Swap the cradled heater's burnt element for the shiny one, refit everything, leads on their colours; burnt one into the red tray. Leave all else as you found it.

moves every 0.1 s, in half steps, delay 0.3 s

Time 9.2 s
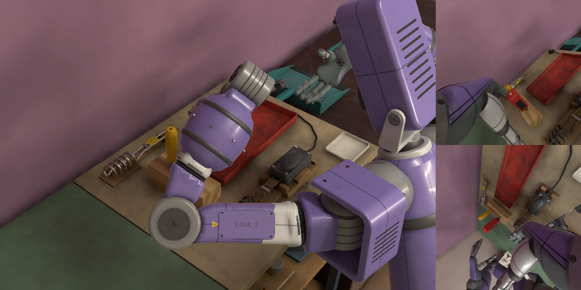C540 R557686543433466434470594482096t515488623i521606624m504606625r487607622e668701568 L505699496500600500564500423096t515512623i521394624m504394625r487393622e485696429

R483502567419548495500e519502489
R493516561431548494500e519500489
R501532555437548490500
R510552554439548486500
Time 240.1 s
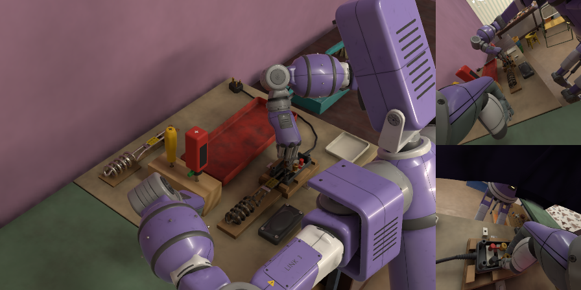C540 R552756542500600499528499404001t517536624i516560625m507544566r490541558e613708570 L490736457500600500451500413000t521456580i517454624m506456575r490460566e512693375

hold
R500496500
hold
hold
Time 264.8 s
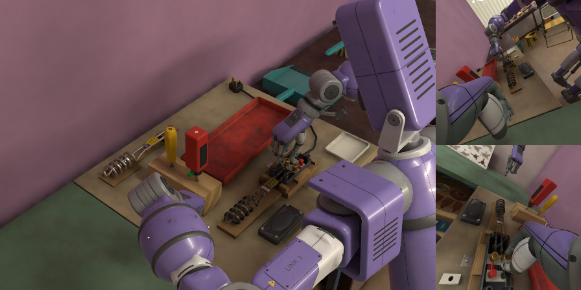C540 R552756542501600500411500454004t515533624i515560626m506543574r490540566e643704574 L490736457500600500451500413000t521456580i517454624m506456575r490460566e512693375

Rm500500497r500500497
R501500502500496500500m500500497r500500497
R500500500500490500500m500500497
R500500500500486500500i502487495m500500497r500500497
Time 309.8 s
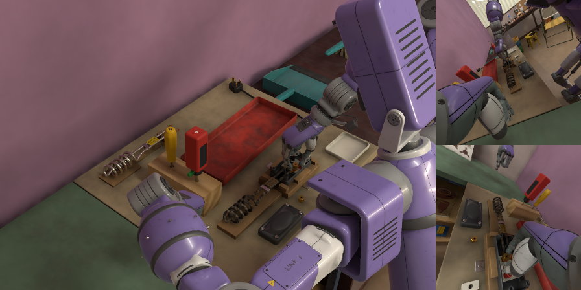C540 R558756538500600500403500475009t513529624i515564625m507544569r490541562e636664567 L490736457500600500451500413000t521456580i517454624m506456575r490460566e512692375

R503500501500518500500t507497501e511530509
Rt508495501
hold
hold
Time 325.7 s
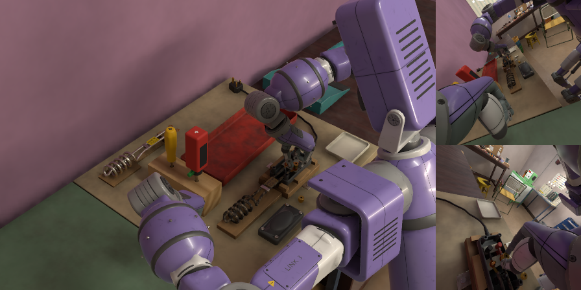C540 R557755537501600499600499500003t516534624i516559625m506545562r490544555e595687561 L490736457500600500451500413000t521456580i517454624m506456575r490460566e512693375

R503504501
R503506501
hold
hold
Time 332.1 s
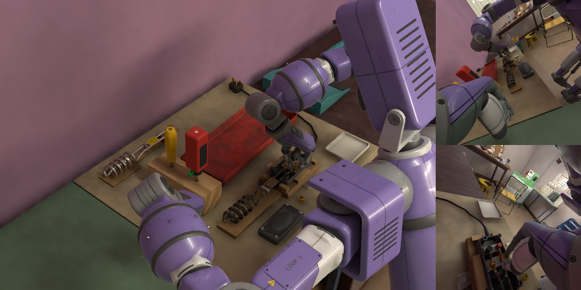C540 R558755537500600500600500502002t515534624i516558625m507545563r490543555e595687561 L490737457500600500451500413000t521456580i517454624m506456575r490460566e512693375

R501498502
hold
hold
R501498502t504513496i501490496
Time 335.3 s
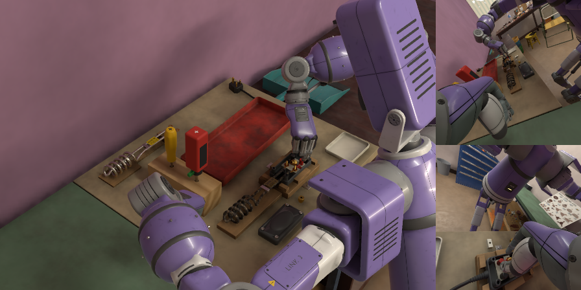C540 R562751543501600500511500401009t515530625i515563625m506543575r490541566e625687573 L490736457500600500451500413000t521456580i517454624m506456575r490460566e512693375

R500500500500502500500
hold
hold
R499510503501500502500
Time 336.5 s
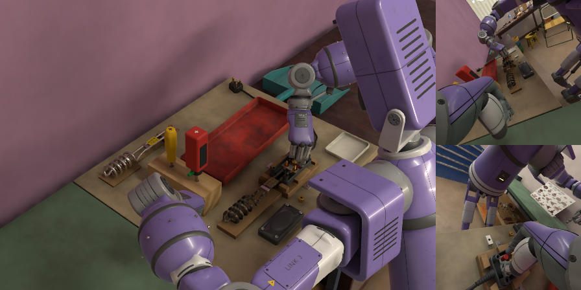C540 R562756543500600500497500400008t515530625i515563625m506543575r490541566e629689574 L490736457500600500451500413000t521456580i517454624m506456575r490460566e512693375

Rt500506500i500497501
Ri500496501
Rt500505500i501495500
Rt500505500i501493500
Rt500502499i501496499
Rt500506497i501492497m500500498r500500499
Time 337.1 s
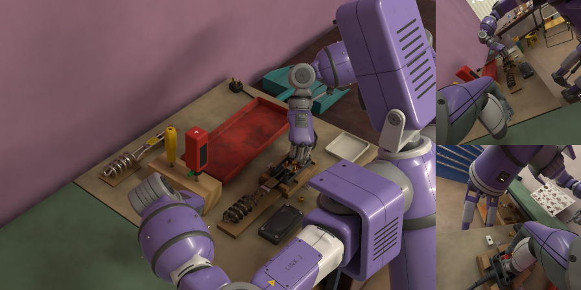C540 R562756543500600500497500400003t515534625i515561626m506543575r490541566e629689574 L490736457500600500451500413000t521456580i517454624m506456575r490460566e512693375

Rt501510496i502489495m500500497r500500497
Rt501511496m500500497
Rm500500497r500500497
Ri501491497m500500497r500500497
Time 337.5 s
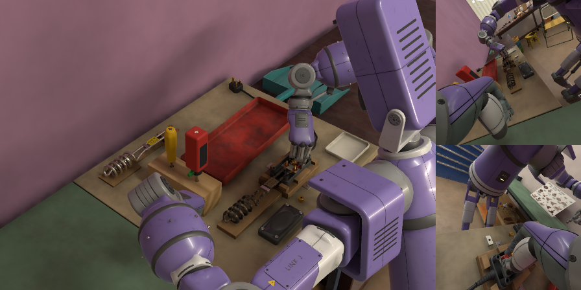C540 R562756543500600500497500400001t515535625i516558626m506543574r490541566e629689574 L490736457500600500451500413000t521456580i517454624m506456575r490460566e512693375

Rt501510497m500500497
Ri501490497m500500497r500500497
hold
Rm500500497r500501497
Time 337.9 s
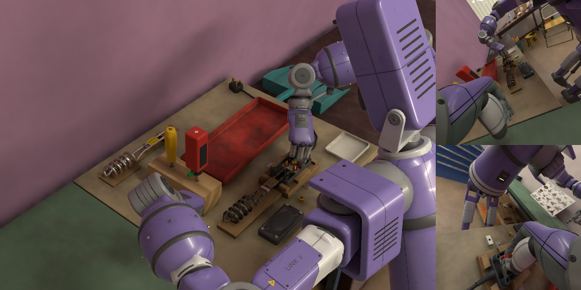C540 R562756543500600500497500400000t515536624i516558625m506543571r490541562e629689574 L490736457500600500451500413000t521456580i517454624m506456575r490460566e512693375

hold
Rm500500497r500501497
R498498501
R498494501m500500497r500501498
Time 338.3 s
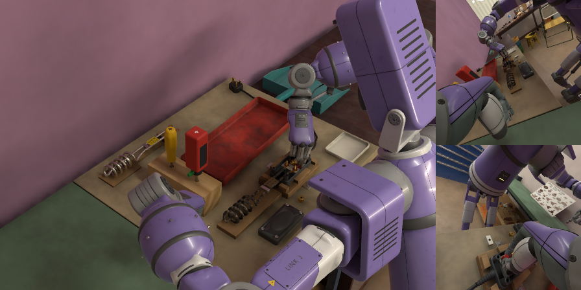C540 R562756543500600500497500400000t515536624i516558626m506544567r490541559e629689574 L490736457500600500451500413000t521456580i517454624m506456575r490460566e512693375

R500490500
R500486500
R500482500m500501499r500501500
R503478501
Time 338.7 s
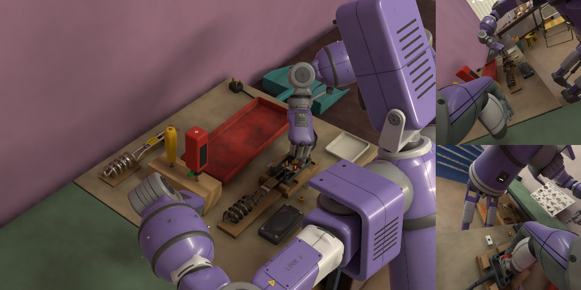C540 R562756543500600500497500400000t515536624i516558626m506544564r490542556e629688574 L490736457500600500451500413000t521456580i517454624m506456575r490460566e512693375

R509474499498500501500
R519474496495498503500
R549484493488496508500e556502500
R574498490484496511500e587514499
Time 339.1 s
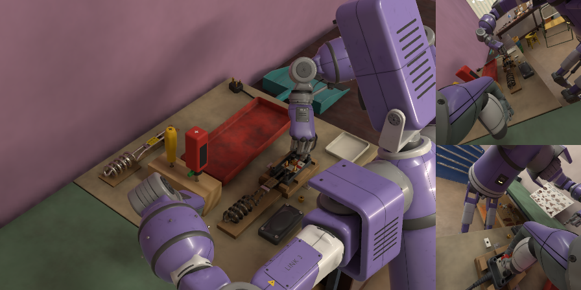C540 R562751543500600500497500400000t515536624i516558626m506545563r490543556e629687573 L490736457500600500451500413000t521456580i517454624m506456575r490460566e512693375

R582516489484496511500e591526495
R572534489486496507500e578530493
R546546493
R519546496
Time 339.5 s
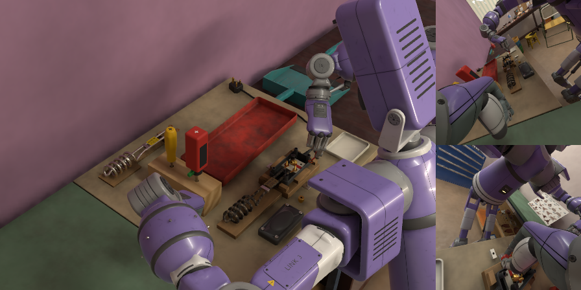C540 R574749542493599491500491400000t515536624i516558626m506545563r490543556e642688574 L490736457500600500451500413000t521456580i517454624m506456575r490460566e512692375

R506538498500500500500
R502526499
R500512500
hold
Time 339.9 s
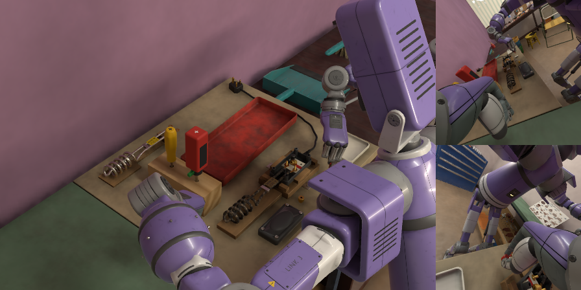C540 R582758540491599486502486401000t515536624i516558626m506545563r490543556e652694573 L490736457500600500451500413000t521456580i517454624m506456575r490460566e512693375

hold
R498504501500498500500
R498508501500496500500
R499508498
R499506498
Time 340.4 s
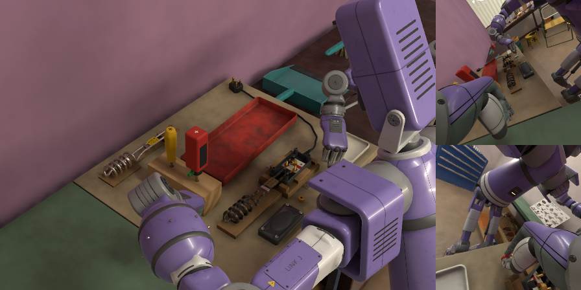C540 R582761540491599486502486401000t515536624i516558626m506545563r490543556e652695573 L490736457500600500451500413000t521456580i517454624m506456575r490460566e512693375

R500506500
R501506502
hold
Rt503510497
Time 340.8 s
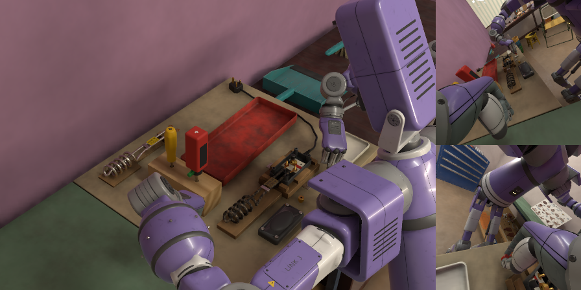C540 R582762540491599486503486401000t515536624i516558626m506545563r490543556e651696573 L490736457500600500451500413000t521456580i517454624m506456575r490460566e512693375

hold
hold
Rt500505499i501495499
Rt499500500i500501500
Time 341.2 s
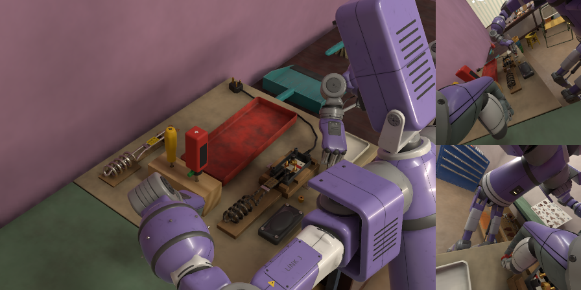C540 R582763540491599486503486401000t515536624i516558626m506545563r490543556e651696573 L490736457500600500451500413000t521456580i517454624m506456575r490460566e512693375

Rt499499500
Rt499498500i500501500
Rt499498500i499502500
Rt499497500i499503500
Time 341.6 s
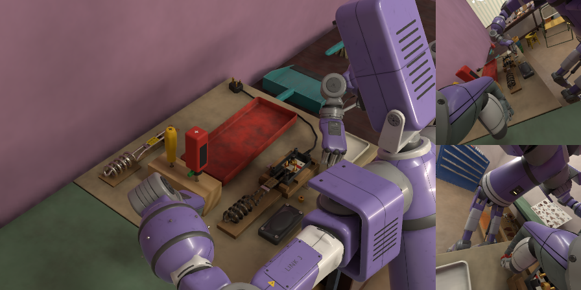C540 R582763540491599486503486401001t517535624i516558626m506545563r490543556e651696573 L490736457500600500451500413000t521456580i517454624m506456575r490460566e512693375

Rt500497500i500504500
Rt500498500m500499505r500498504
Rm500499504r500497506
Rt499499500m500499508r500498507
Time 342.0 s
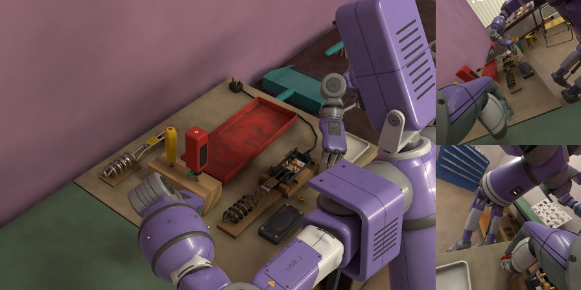C540 R582763540491599486503486401005t516533624i515561626m506545563r490543556e651696573 L490736457500600500451500413000t521456580i517454624m506456575r490460566e512693375

Ri499500499r500499506
Rr500500504
Rm500500502r500500503
Rm500500502
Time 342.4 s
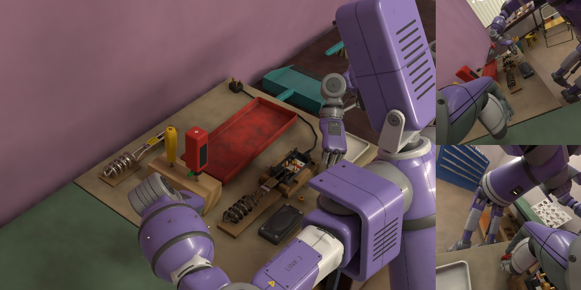C540 R582763540491599486503486401008t515531624i516564626m506543567r490541561e651696573 L490736457500600500451500413000t521456580i517454624m506456575r490460566e512693375

R500490500m500500502
R500472500m500500502e502482499
R491462501501510497500
R479464505501526494500
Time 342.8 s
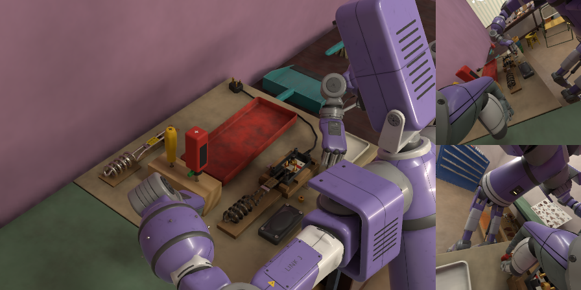C540 R582763540491599486503486401008t515530624i515564625m507543572r490541566e651696573 L490736457500600500451500413000t521456580i517454624m506456575r490460566e512693375

R468474510503542493500
R457484512503552493500
R451490514504558492500e502482499
R451490514504558492500e496478498
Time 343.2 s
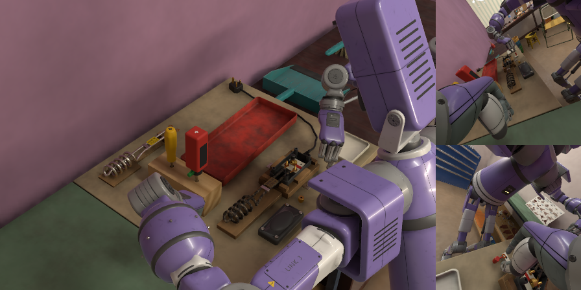C540 R579756541492599488490487401008t515530624i515564625m507543574r490541566e652693573 L490736457500600500451500413000t521456580i517454624m506456575r490460566e512693375

R453492513504558492500e496474498
R451492514504560492500e492472498
R454492515504558492500e486464497
R457492512503552493500
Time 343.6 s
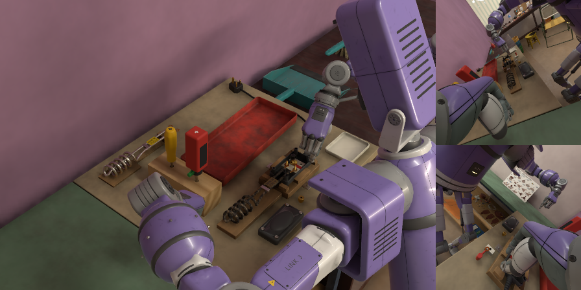C540 R569753544494600494450492414008t515530624i515564625m507543574r490541566e652689573 L490736457500600500451500413000t521456580i517454624m506456575r490460566e512693375

R464494511501544494500
R472496509502534496500
R482496505503522498500
R492498503502510499500
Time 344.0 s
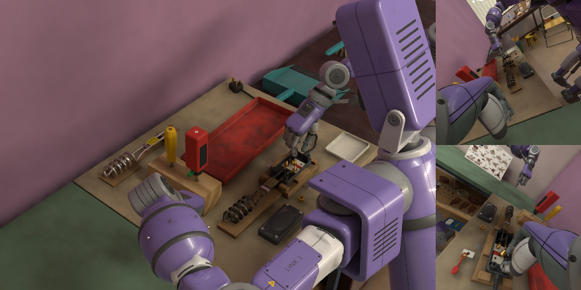C540 R559752547498600499419498441009t515530624i515564625m507543574r490541566e648682572 L490736457500600500451500413000t521456580i517454624m506456575r490460566e512693375

hold
hold
R502500499
R502506499
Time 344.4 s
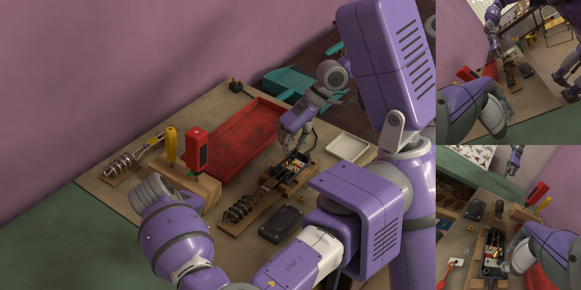C540 R556751548500600500412500453009t515530624i515564625m507543574r490541566e645677571 L490736457500600500451500413000t521456580i517454624m506456575r490460566e512693375

R503514498
R504522499
R503526501
R500520500
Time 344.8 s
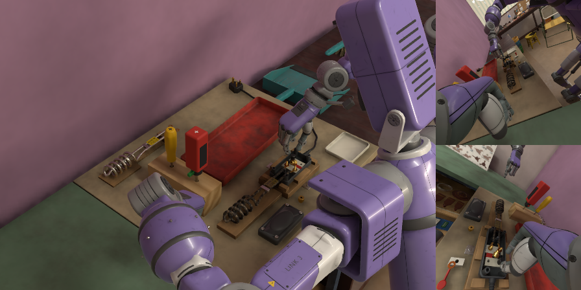C540 R557752548500600500412500452009t515530624i515564625m507543574r490541566e645678571 L490736457500600500451500413000t521456580i517454624m506456575r490460566e512693375

R500510500
R500502500
hold
hold
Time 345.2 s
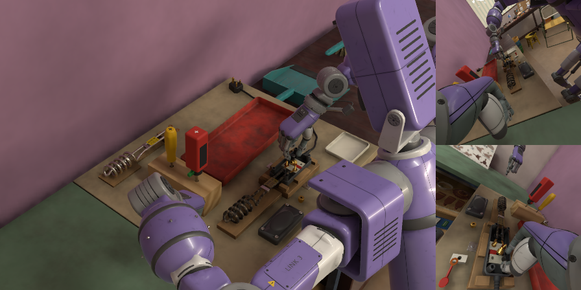C540 R557756548500600500412500452009t515530624i515564625m507543574r490541566e644680572 L490736457500600500451500413000t521456580i517454624m506456575r490460566e512693375

Rt500505500i500496500
hold
Rt500505500i500496500
Rt500505500i500496500
Rt500505500i500496500
Rt500501500i500499500
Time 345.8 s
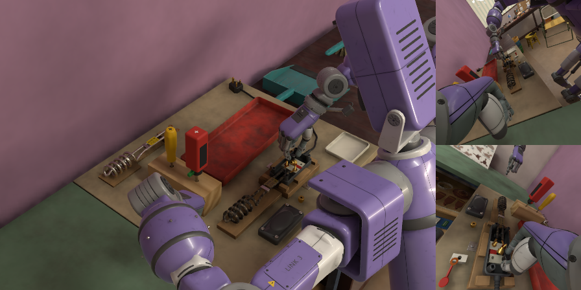C540 R557757548500600500412500452004t515533624i515561625m507543574r490541566e644680572 L490736457500600500451500413000t521456580i517454624m506456575r490460566e512693375

Rt501505498i501495498r500500499
Rt501509497i501491497m500500497r500500497
Rt501510496
Rt501510497i502490497m500500497r500500497
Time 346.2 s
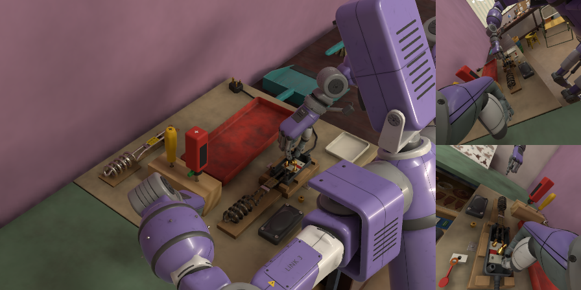C540 R557756548500600500412500452001t515536625i516559626m507543574r490541566e644680572 L490736457500600500451500413000t521456580i517454624m506456575r490460566e512693375

Rm500500497r500500497
Rm500500497
Rm500500497r500500497
hold
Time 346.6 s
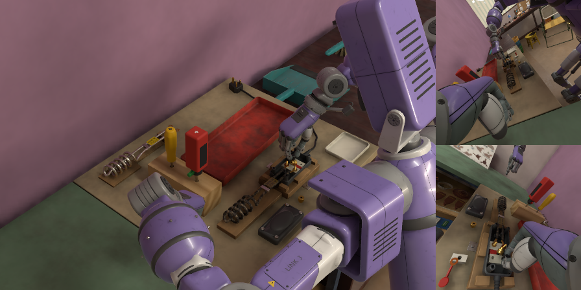C540 R557756548500600500412500452000t515536624i516559625m507543571r490541563e644680572 L490736457500600500451500413000t521456580i517454624m506456575r490460566e512693375

Rm500500497r500501497
hold
hold
R500496500m500500497r500501498
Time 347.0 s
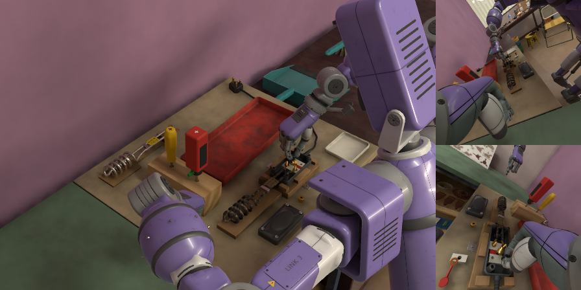C540 R557756548500600500412500452000t515536624i516558625m507543568r490541559e644680572 L490736457500600500451500413000t521456580i517454624m506456575r490460566e512693375

R500492500
R500488500
R500484500m500501499r500501499
R500480500
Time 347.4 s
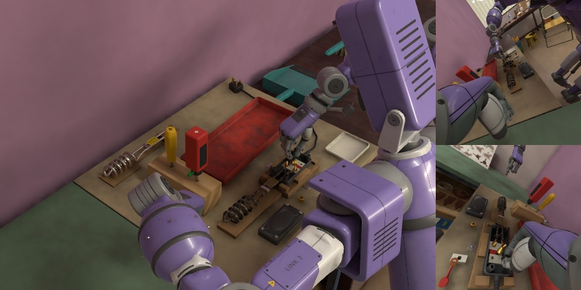C540 R557756548500600500412500452000t515537624i516558625m507544564r490542557e644680572 L490736457500600500451500413000t521456580i517454624m506456575r490460566e512693375

R506476498
R515472497497500502500
R534476493493498507500
R564490487486496512500
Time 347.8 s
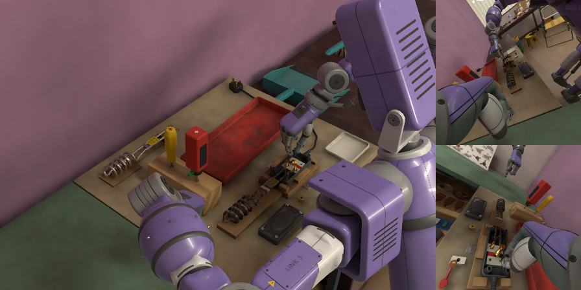C540 R557752548500600500412500452000t515537624i516558625m507544563r490543555e645679572 L490736457500600500451500413000t521456580i517454624m506456575r490460566e512693375

R584508484485496513500
R587524481487498514500e605552466
R566538483491498508500e577544471
R536548489e537534487
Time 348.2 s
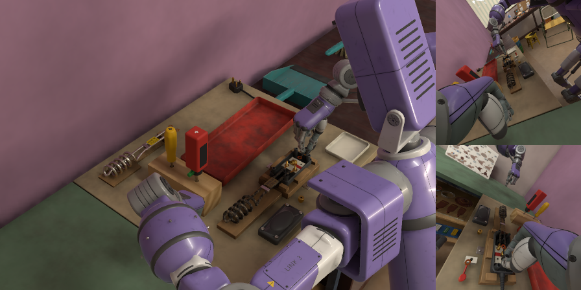C540 R567749546494600493413491451000t515537624i516558625m507545563r490543555e658682570 L490736457500600500451500413000t521456580i517454624m506456575r490460566e512693375

R515546497497500499500e508524494
R504532499e500514500
R501518502
R500508500
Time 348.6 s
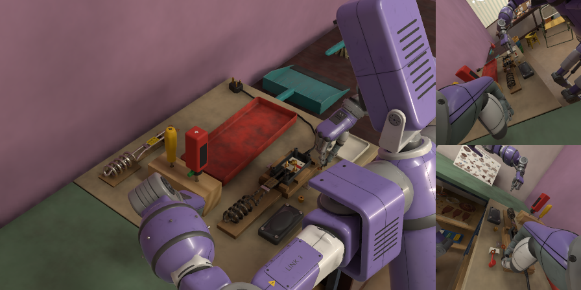C540 R579757543488599488414484451000t515537624i516558625m507545563r490543555e674692565 L490737457500600500451500413000t521456580i517454624m506456575r490460566e512693375

hold
hold
hold
R498504501502502499500
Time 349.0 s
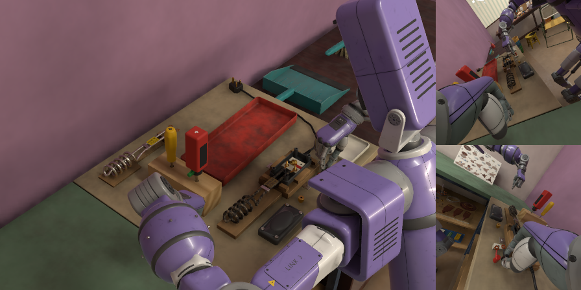C540 R579761543489599487414484451000t515537624i516558625m507545563r490543555e674694565 L490736457500600500451500413000t521456580i517454624m506456575r490460566e512693375

R498508501502504499500
R498508501502504499500
R500508500
R500506500
R500504500
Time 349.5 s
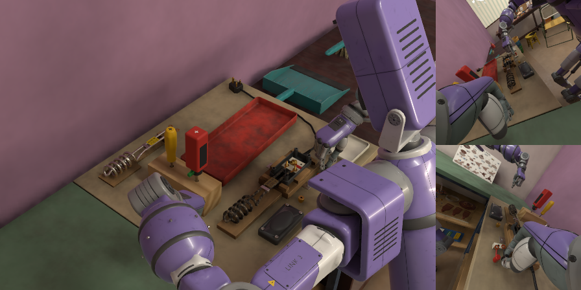C540 R579761543489599488413484452000t515537624i516558625m507545563r490543555e674694565 L490736457500600500451500413000t521456580i517454624m506456575r490460566e512693375

hold
hold
Rt502507498i501493498
Rt500502499i500497499
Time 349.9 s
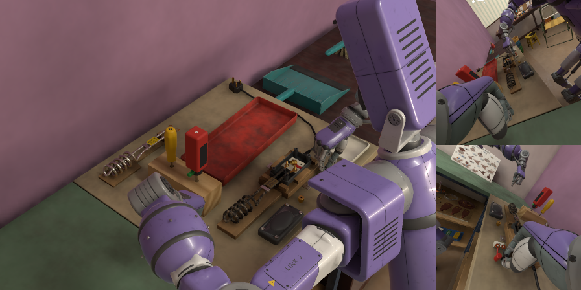C540 R579763543489599489413485453000t515537624i516558625m507545563r490543555e673694565 L490736457500600500451500413000t521456580i517454624m506456575r490460566e512693375

Rt500499500i500501500
Ri500501500
Rt500498500i500502500
Rt500498500i500502500
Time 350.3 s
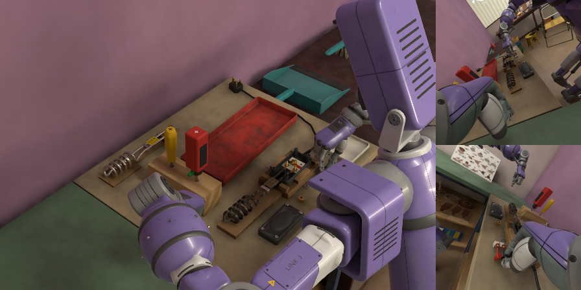C540 R579763543489599489413485453001t515536624i516559626m507545563r490543555e673694565 L490736457500600500451500413000t521456580i517454624m506456575r490460566e512693375

Rt500496500i500504500
Rt500496500i499503500m500500502r500499503
Rm500500504r500497506
Rm499500507r500498507
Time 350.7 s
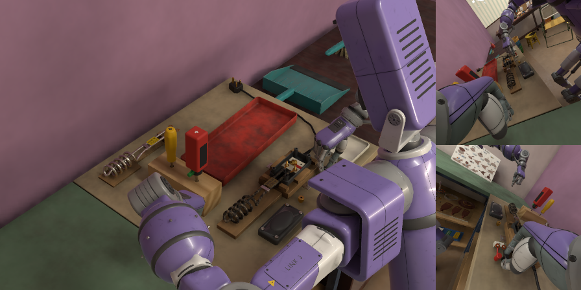C540 R579763543489599489413485453004t515534624i516561626m507545563r490543555e673694565 L490736457500600500451500413000t521456580i517454624m506456575r490460566e512693375

Rm499499507r500498506
Rm500500504r500500505
R500498500m500500502
R500486500m500500502r500500502
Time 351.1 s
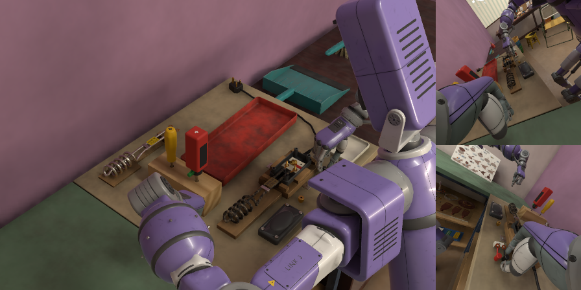C540 R579763543489599489413485453009t515530624i515564626m506544568r490541562e673694565 L490736457500600500451500413000t521456580i517454624m506456575r490460566e512693375

R500468500m500500502
R500452500m500500502
R500444500m500500502
R500448500
